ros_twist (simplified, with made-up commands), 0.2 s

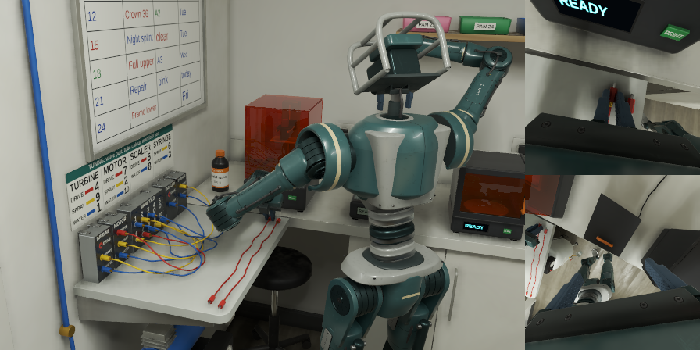R 334 -250 427, 0 0 -100, 0 -100 0, 110. L 484 144 15, 38 -34 -86, -67 -74 0, 12. Base. Camera -1064 913 773, 85 -41 -33, -42 -91 2

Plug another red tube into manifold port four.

right_twist: {linear: {x: 0.000, y: 0.000, z: 0.000}, angular: {x: 0.00, y: 0.00, z: 0.00}}
right_gripper: {position: 0.110}
left_twist: {linear: {x: -0.002, y: 0.006, z: 0.043}, angular: {x: 0.00, y: 0.00, z: 0.04}}
left_gripper: {position: 0.000}
cmd_vel: {linear: {x: 0.000, y: 0.000}, angular: {z: 0.00}}
